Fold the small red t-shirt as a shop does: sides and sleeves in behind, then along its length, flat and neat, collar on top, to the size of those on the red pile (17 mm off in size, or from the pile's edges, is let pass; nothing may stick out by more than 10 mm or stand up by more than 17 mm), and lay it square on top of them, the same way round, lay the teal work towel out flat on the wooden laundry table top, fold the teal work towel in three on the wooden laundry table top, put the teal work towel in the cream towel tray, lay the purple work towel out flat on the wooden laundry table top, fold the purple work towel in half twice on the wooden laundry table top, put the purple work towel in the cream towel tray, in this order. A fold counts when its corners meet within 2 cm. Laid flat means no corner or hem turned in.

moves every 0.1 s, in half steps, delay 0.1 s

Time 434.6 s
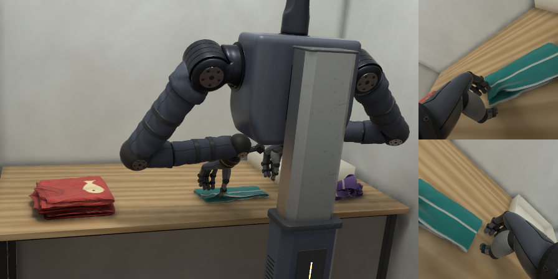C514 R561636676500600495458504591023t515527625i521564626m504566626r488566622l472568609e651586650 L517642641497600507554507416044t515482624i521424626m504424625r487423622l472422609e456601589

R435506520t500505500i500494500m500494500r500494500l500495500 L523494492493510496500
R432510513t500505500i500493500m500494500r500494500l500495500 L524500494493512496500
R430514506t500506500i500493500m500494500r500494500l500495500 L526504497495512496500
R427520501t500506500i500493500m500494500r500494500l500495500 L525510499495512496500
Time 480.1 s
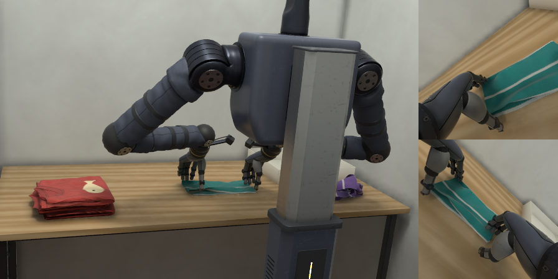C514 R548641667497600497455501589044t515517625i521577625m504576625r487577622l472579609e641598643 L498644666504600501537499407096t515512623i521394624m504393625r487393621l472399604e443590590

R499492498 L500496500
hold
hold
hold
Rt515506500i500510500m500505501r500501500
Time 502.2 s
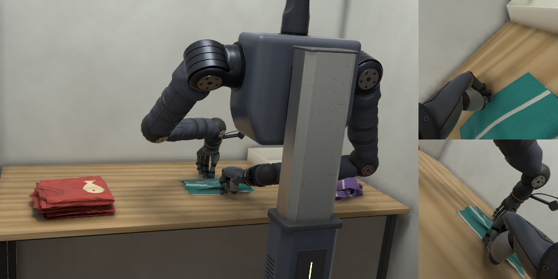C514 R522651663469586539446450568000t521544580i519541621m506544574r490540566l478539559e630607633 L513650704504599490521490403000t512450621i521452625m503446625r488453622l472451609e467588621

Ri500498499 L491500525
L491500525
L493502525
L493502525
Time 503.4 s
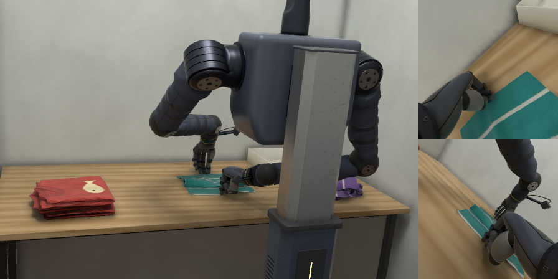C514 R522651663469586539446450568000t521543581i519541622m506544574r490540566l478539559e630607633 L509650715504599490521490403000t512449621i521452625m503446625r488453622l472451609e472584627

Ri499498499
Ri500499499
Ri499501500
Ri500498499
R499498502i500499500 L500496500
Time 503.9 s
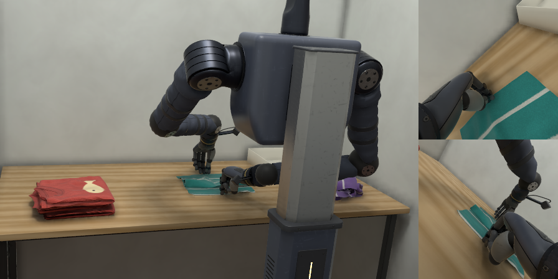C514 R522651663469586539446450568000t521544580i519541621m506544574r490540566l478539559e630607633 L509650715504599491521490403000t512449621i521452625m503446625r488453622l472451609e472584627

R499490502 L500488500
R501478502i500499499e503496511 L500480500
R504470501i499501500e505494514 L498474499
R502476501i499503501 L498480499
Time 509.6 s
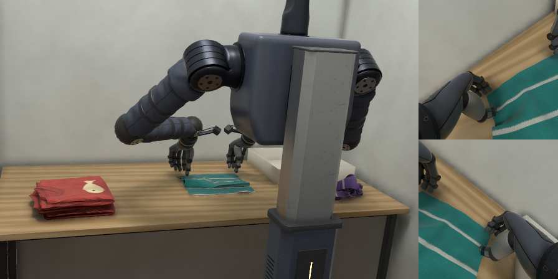C514 R534644713494600500465498594036t515521624i521572626m504572625r488573622l472575609e621593659 L488645697504600504537502407036t514479624i521428625m504428625r487428621l472425609e449587606

R495508511
hold
R499500502
hold
R500500500
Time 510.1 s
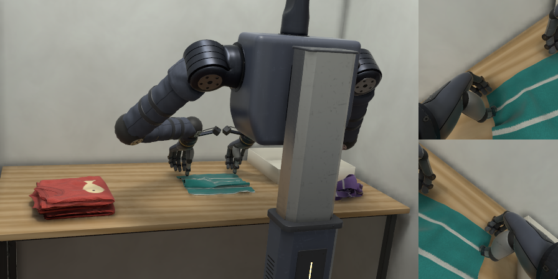C514 R533645715494600500465498594036t515521624i521572626m504572625r488573622l472575609e619593660 L488645697504600504537502407036t514479624i521428625m504428625r487428621l472425609e449587606

hold
R501506498 L499506498500502500500
R501514498 L499514496500504500500
R501518498 L499518496500504500500
R501518498 L499518498
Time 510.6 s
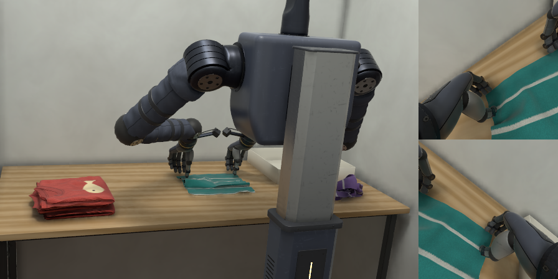C514 R533647714494600500465498594036t515521624i521572626m504572625r488573622l472575609e619594659 L488647697504600504535502406036t514479624i521428625m504428625r487428621l472425609e449587605

R500516500 L500516500
R500512500 L500512500
R500508500 L500508500
hold
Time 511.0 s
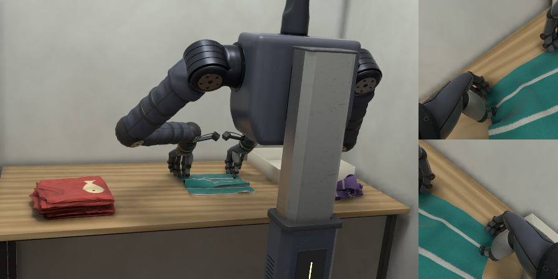C514 R533650714494600500465498594036t515521624i521572626m504572625r488573622l472575609e619594658 L487650697504600504535502406036t514479624i521428625m504428625r487428621l472425609e450588605

L501504498
R500504500
L500502500t501501500i500499500l500501500
Lt501496500i500501500m500501500r500505500l500505500
Rt500503500i500496500m500497500r500497500l500497500 Lt501492499i499504500m500502500
Rt500505500i500494500m500495500r500495500l500494500 Lt501488498i499506499m500503499
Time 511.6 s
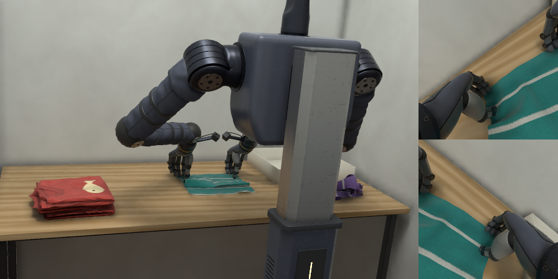C514 R533650714494600500465498594036t515521624i521572626m504572625r488573622l472574609e618595658 L488650696504600504535502406034t515477624i521428625m504428625r487430621l472428609e450588605

Ri500494500m500495500r500495500 L499502502t501490498i500506499m500504499r500502500l500503500
Rt500505500i500494500m500495500r500494500l501494500 Lt501492498i500505499m500504499r500503500l500503500
Rt500505500i500494500m500495500r500494500l501495500 Lt500496499r500503500l500503500
Rt500505500i500494500m500495500r500494500l500495500 Lt500497500i500503500m500503500r500503500l500503500
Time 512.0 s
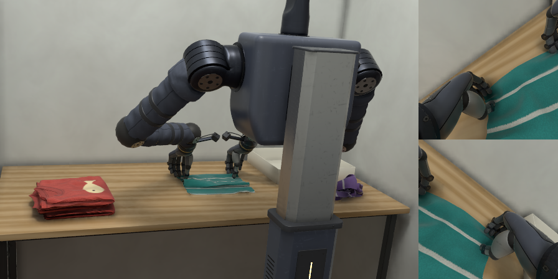C514 R533650714494600500465498594024t515526625i521564626m504566625r488566622l472567609e618595658 L488650697504600504535502406016t516465621i521435624m504433624r487434621l472432609e450588605

Rt500505500i500493500m500495500r500494500l500496500 Lt500498500r500502500
Rt500505500i500493500m500495500r500494500l500496500 Lt500498500i500502500m500502500r500502500l500503500
Rt500506500i500493500m500495500r500494500l500496500 Lt500497500i500502500m500503500r500503500l500503500
Rt500506500i500493499m500495500r500494500l500496500 Li500502500
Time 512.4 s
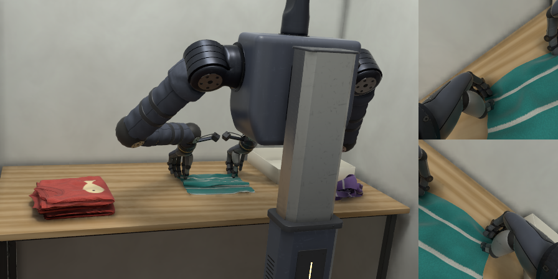C514 R533650714494600500465498594014t515530625i521557626m504560625r488560622l472562609e618595658 L488650697504600504535502406012t516463621i521438624m504435624r487437621l472435609e450588605

Rt500506500i500493499m500495500r500494500l500496500 Lt500497500i500503500m500503500r500503500l500502500
Rt500506499i500494498m500495500r500494500l500496500 Ll500502500
Rt500507499m500495500r500494499l500495500 Lt500497499i500503499m500503500r500502500l500503500
Rt500508499i500496499m500495500r500495499l500495500 Lt500497499r500502500
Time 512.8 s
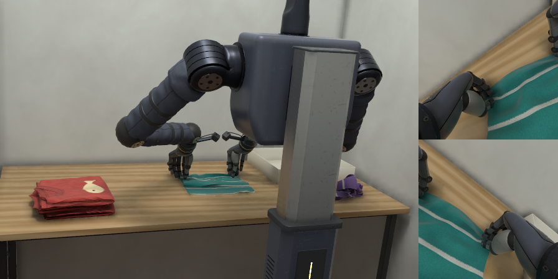C514 R533650714494600500465498594003t515535625i521550626m504554626r488552622l472557609e618595658 L488650697504600504535502406005t516460621i521441624m504439624r487440621l472438609e450588605

Rt500503499i499500500m500494500l500495500 Li500502500m500502500r500502500l500502500
Rt500504499i499499500m500496500l501495500 Lr500502500
Rt501510497i499495498m500498498 Lt500498500i500502500m500501500
Rt501516495i500492497m500498498 Lm500502500r500501500l501501500
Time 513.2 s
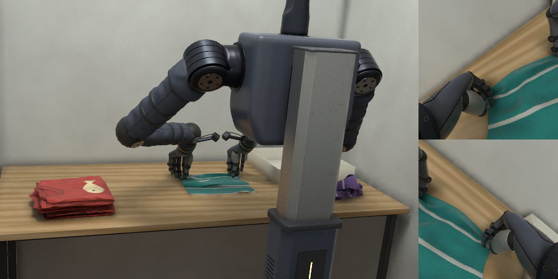C514 R533650714494600500465498594000t515535625i521552626m504549626r488547621l472551609e618594658 L488650697504600504535502406002t516458621i521442624m504441624r487442621l472441609e450588605

Rt502519494i499491497 Lt500497500i500502500r500501500l501502500
R502504501 Li500503500m500502500r500502500
Lt500497499i500504499l500502500
L499502502t500496499m500502500r500502500l500502500
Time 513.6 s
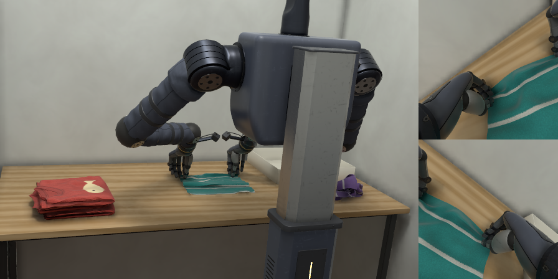C514 R533650714494600500465498594000t515537625i521551626m504551626r488547621l473549609e618595658 L488650697504600504535502406000t516458622i521443624m504443624r487444621l473442609e450588605

Li500504499r500502500
L499500502
L499500502t500495498i499505498m500502499l500501500
R501504502 Lr500501500
L499502502l500501500
hold
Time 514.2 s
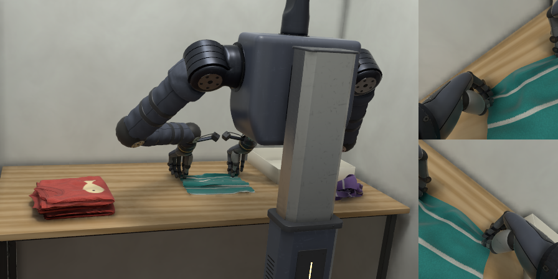C514 R533650715494600500465498594000t514537625i520551626m504551626r488547621l473549609e618594658 L487650697504600504535502406000t516457622i520443624m504444624r487447621l473445609e450588605

L501500502
hold
R501504502 L499502502
hold
L499500502
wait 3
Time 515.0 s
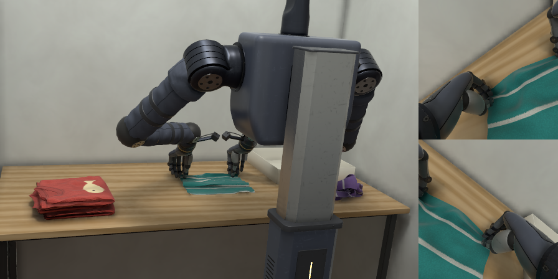C514 R533650715494600500465498594000t514537625i520551626m504551626r488547621l473549609e618594658 L487650697504600504535502406000t516457622i520443624m504444624r487447621l473445609e450588605

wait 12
R502502501 L500498500
R502498501501498498500 L500496500
R502490499 L500490500
R501482496 L501482498502502501500
R502474492502500501500 L501476496
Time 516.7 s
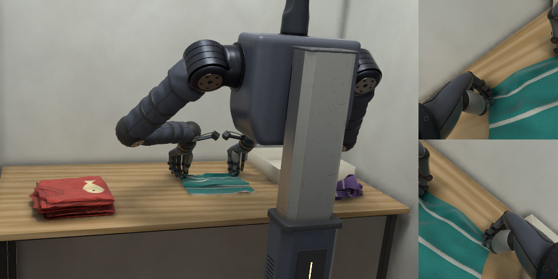C514 R533648714495600500464498593000t514537625i520551626m504551626r488547621l473549609e619594659 L487648697504600505535503406000t516457622i520443624m504444624r487447621l473445609e449588605

R503470490503500503500 L502472494502502501500
R504466485503498503500e520492503 L503466490504502501500e483486495
R507462481504498501500e522490504 L504462486504504501500
R508458477506498502500e523494500 L505460481503502503500
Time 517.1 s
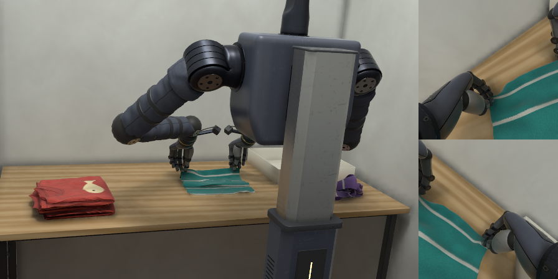C514 R534640711493600503464495593000t514537625i520551626m504551626r488547621l473549609e623593659 L488641695504600507533505406000t516457622i520443624m504444624r487447621l473445609e446585604

R509460474506498502500e523496498 L506460477505502504500
R508462469504498501500 L509462474506502502500
R511468468504500501500 L509466474504502501500
R511472468505500504500 L510470472506502502500
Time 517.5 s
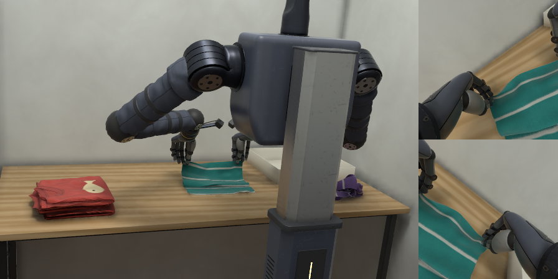C514 R536633706492599506463491592000t514537625i520551626m504551626r488547621l473549609e627592658 L489633691502599510532509406000t516457622i520443624m504444624r487447621l473445609e443584601

R511476466505498504500 L510474470506502502500
R512478462506500502500 L514476464506500502500
R513480458506500502500 L513478460506500502500
R514482456506500502500 L513482458506500502500
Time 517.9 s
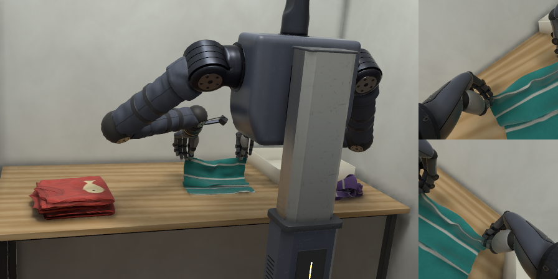C514 R539627697490599512463485592000t514537625i520551626m504551626r488547621l473549609e632593655 L492627683501599516531515406000t516457622i520443624m504444624r487447621l473445609e440584596

R514484454506500502500 L513486458505500504500
R514490454506500502500 L513492458505500504500
R516494455503500503500e521502483 L513496460506500502500e494502478
R514500456503500503500e521502483 L513504460506500502500e494502478
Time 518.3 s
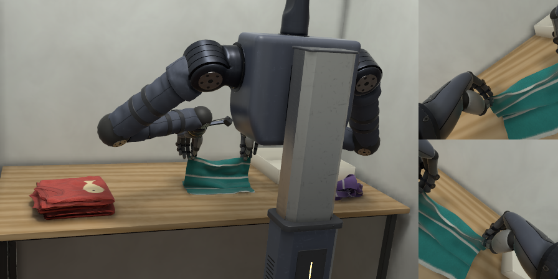C514 R542625688488598516463481591000t514537625i520551626m504551626r488547621l473549609e637594651 L495625674499598520531520407000t516457622i520443624m504444624r487447621l473445609e439585591

R514506456504500501500 L513510460
R514512456504500501500 L515516459504500501500
R514514456504500501500 L513518460504500501500
R514518456504500501500 L513520460504500501500
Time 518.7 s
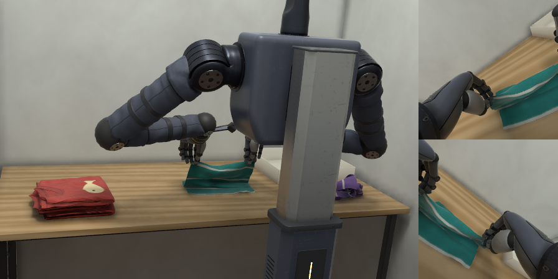C514 R544626679487597518464478591000t514537625i520551626m504551626r488547621l473549609e640596647 L497627666498597523530523407000t516457622i520443624m504444624r487447621l473445609e439586586

R513520458 L512520462504500501500
R513520460502500501500 L512522462
R512522462504500501500 L514522464502500501500
R512524462e516502478 L513524466e503508480
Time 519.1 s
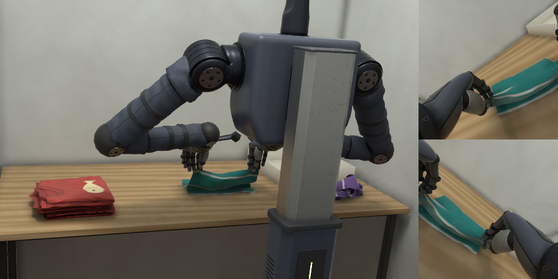C514 R547630671486597521464476590000t514537625i520551626m504551626r488547621l473549609e644598640 L500631658497597525530525408000t516457622i520443624m504444624r487447621l473445609e440589580

R512526464 L511524466e503506482
R510524470 L508522469502500501500e503506482
R509522475502500501500 L507518475
R508518479 L506514479
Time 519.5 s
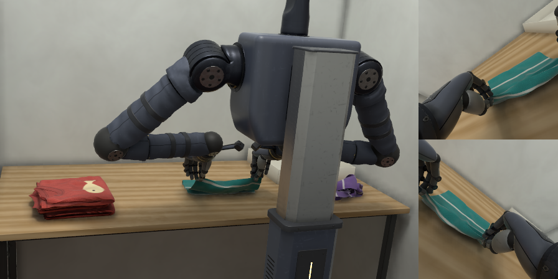C514 R550636663486596522464474590000t514537625i520551626m504551626r488547621l473549609e647599634 L502637651497596527530526408000t516457622i520443624m504444624r487447621l473445609e441591575

R504514485 L507510483
R503508490 L505506489
R502506494 L502504494
hold
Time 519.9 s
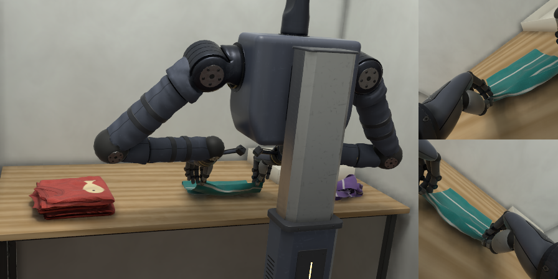C514 R551638660485596522464474590000t514537625i520551626m504551626r488547621l473549609e648599633 L503638648497596527530526408000t516457622i520443624m504444624r487447621l473445609e441592573

hold
L500500500
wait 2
R501500498 L501500498
R501500496 L501500496
R502500494 L502500492
R502500494 L504502493
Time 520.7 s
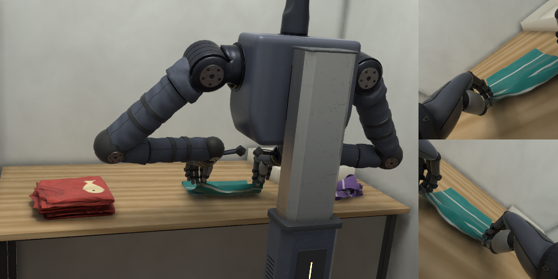C514 R551638660486596522464474590000t514537625i520551626m504551626r488547621l473549609e648599632 L503638648497596527530526408000t516457622i520443624m504444624r487447621l473445609e441592573

R502500494 L504502493
hold
R501500498 L501500496
hold
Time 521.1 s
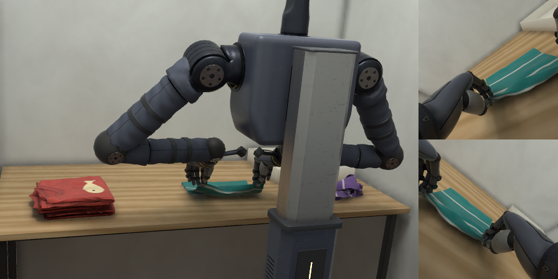C514 R551639659486596522464474590000t514537625i520551626m504551626r488547621l473549609e648599631 L504639646497596527530526408000t516457622i520443624m504444624r487447621l473445609e441592572

hold
hold
R499500502 L499498502
R498498506 L498496506
R496494514498500499500 L495494511498500499500
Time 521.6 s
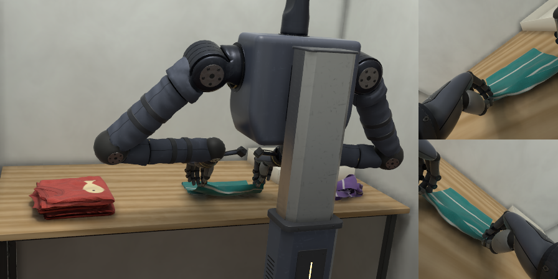C514 R551639659486596522464474590000t514537625i520551626m504551626r488547621l473549609e648599632 L504638646497596527530526408000t516457622i520443624m504444624r487447621l473445609e441592572

R495492519 L494492515
R492492523 L493492519498500499500
R491492526498500499500 L494492521
R490494528 L494494523498500499500
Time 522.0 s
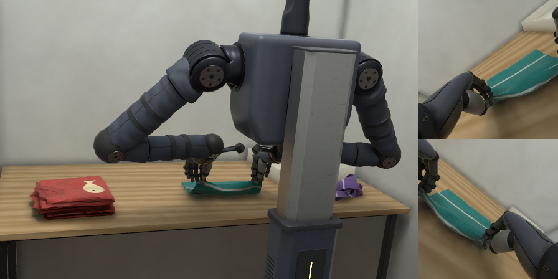C514 R549637664486597521464475590000t514537625i520551626m504551626r488547621l473549609e647599635 L503637650497597525530525408000t516457622i520443624m504444624r487447621l473445609e441591575

R492498531498500499500 L493498525
R492498531e490492522 L491498526498500499500
R490498528498500499500 L491498525
R490498528 L491500525e497492520
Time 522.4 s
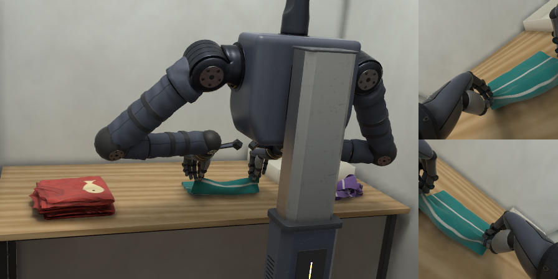C514 R548636671487597520464477590000t514537625i520551626m504551626r488547621l473549609e645598639 L501636656498597524530523408000t516457622i520443624m504444624r487447621l473445609e441590578

R490500528 L491500525498500499500
R490502530498500499500 L494504523
R490506528 L494508523498500499500
R490510528 L492512523
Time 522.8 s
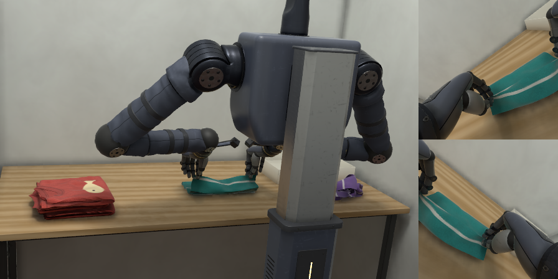C514 R545637676487597518464478591000t514537625i520551626m504551626r488547621l473549609e643598641 L500637660498597523530522407000t516457622i520443624m504444624r487447621l473445609e440590581

R491514526498500499500 L492514521498500499500
R493516525496500499500 L493514519
R493516525 L493514519496500499500
R495516519496500499500 L496516515
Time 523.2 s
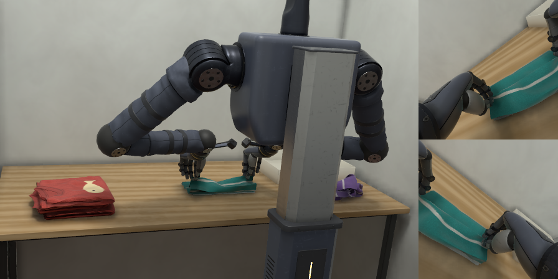C514 R544640682487598517463480591000t514537625i520551626m504551626r488547621l473549609e640598644 L498641665499598521530520407000t516457622i520443624m504444624r487447621l473445609e441590583

R494514515 L497514512496500499500
R497510510499500498500 L498510506
R498506506499500498500 L499506504
R499504502
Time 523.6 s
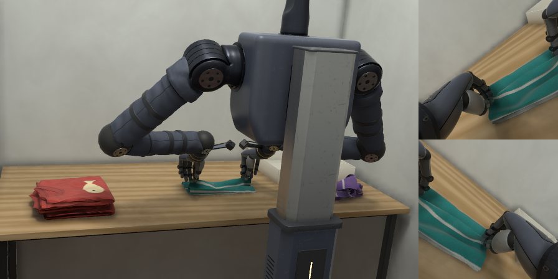C514 R543643685489598515463482591000t514537625i520551626m504551626r488547621l473549609e638598645 L497643667499598519530518406000t516457622i520443624m504444624r487447621l473445609e442590584

hold
hold
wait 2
L500500500498500499500
hold
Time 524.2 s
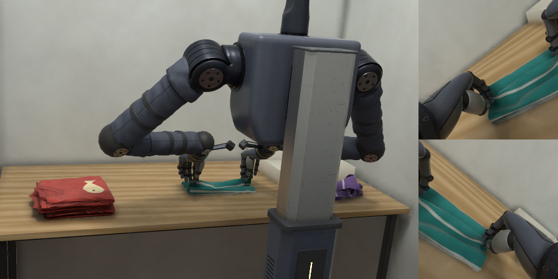C514 R543643685489598514463482591000t514537625i520551626m504551626r488547621l473549609e638598645 L497643667499598518530518406000t516457622i520443624m504444624r487447621l473445609e442590585

hold
hold
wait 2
R501500498501500502500 L501500498504500501500
R501500496503500503500 L501500496506500502500
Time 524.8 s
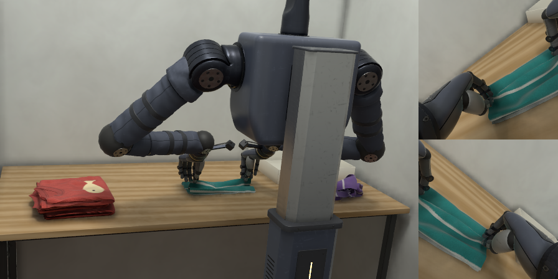C514 R543643685488598515463482591000t514537625i520551626m504551626r488547621l473549609e638598645 L497643667499598519530518407000t516457622i520443624m504444624r487447621l473445609e442590584

R502502492510500503500 L503502490508500502500
R505504489514500504500 L503504488512500503500
R506506485513500506500e515502483 L504506486515500504500
R506506487513500506500 L506506485515500506500
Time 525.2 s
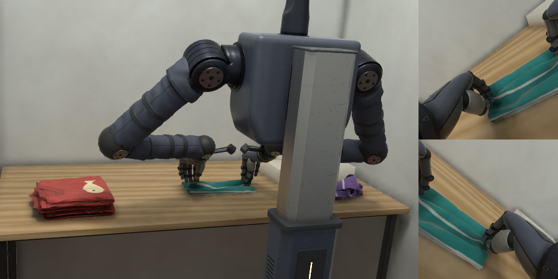C514 R543644683485596523464473589000t514537625i520551626m504551626r488547621l473549609e640599641 L498644665497596527530527408000t516457622i520443624m504444624r487447621l473445609e443592581

R504506486513500506500 L506506487513500506500
R504508486513500506500 L506506487514500504500i500506499
R506508487513500506500 L504508486514500504500
R506510487513500506500 L504510485514500504500
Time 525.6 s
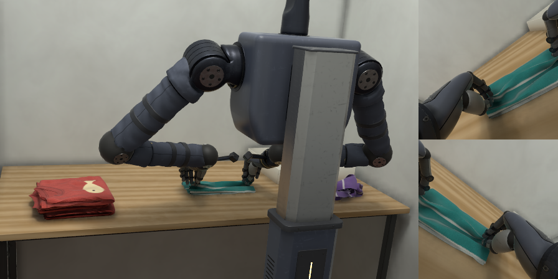C514 R544645680481593532465463586000t514537625i520551626m504551626r488547621l473549609e643600637 L499645663493593537529537412000t516458622i521443625m504444624r487447621l473445609e444594577

R504510486513500506500 L504512486512500503500e505506489
R504510486511500505500 L505512489512500503500t501494498m500502500e504506493
R503508490507500504500 L502508492509500505500
R502506494506500502500 L502506494
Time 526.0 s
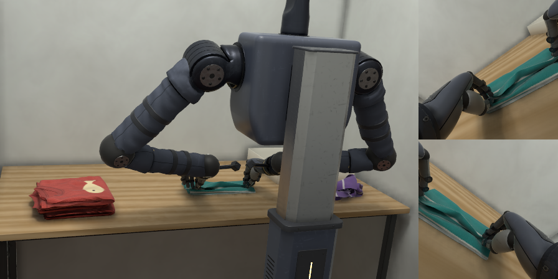C514 R545647678478590539466456583000t514537625i520551626m504551626r488547621l473549609e644601633 L499647661492590544528544415000t516458622i521444625m504445624r487447621l473445609e445595575

R501504498 L501502496502500501500r500501500l500501500
R501502498
L500500500
hold
hold
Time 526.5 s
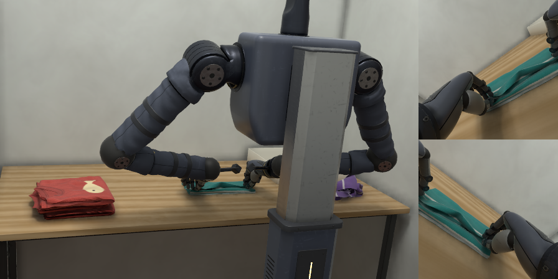C514 R545647678478589540467454582000t514537625i520551626m504551626r488547621l473549609e644602632 L499647660491589545528546415000t516458622i521444625m504445625r488448621l473446609e445595574

L498500499
L498502499
R502500501 L496502499
L496502499
R502500501 L496502499
